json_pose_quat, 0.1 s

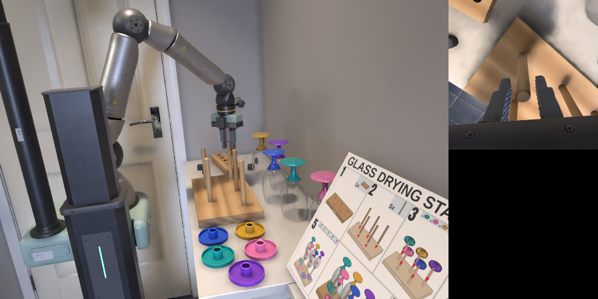R 212 -410 163, 0 0 -100, -72 -69 0, 29. Base. Camera -923 -211 489, 95 -15 -28, -18 -98 -8
{"arm": {"position": [0.212, -0.410, 0.163], "rotation": [0.000, 0.919, -0.394, -0.001], "gripper": 0.029}, "base": [0.000, 0.000, 0.000]}

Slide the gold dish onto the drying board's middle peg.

{"arm": {"position": [0.208, -0.409, 0.198], "rotation": [-0.002, 0.918, -0.396, -0.002]}}
